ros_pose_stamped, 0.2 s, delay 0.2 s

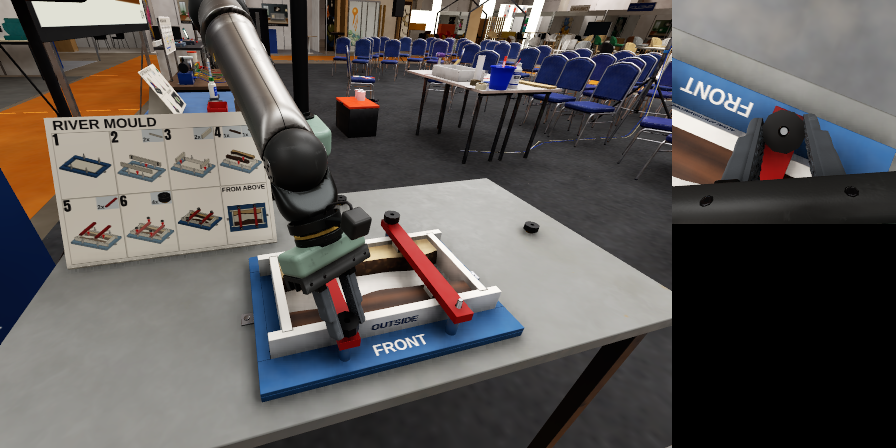R 802 47 95, 40 20 -89, 46 -89 0, 31. Base. Camera 1080 -55 437, -81 24 -53, 27 96 3
pose: {position: {x: 0.8024, y: 0.0472, z: 0.0946}, orientation: {x: -0.945, y: -0.229, z: -0.226, w: 0.053}}
gripper: {position: 0.0314}
base: {forward: 0.0000, left: 0.0000, turn_left: 0.000}

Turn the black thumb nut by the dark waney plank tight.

pose: {position: {x: 0.8024, y: 0.0472, z: 0.0961}, orientation: {x: -0.948, y: -0.219, z: -0.227, w: 0.051}}
gripper: {position: 0.0525}
base: {forward: 0.0000, left: 0.0001, turn_left: 0.000}
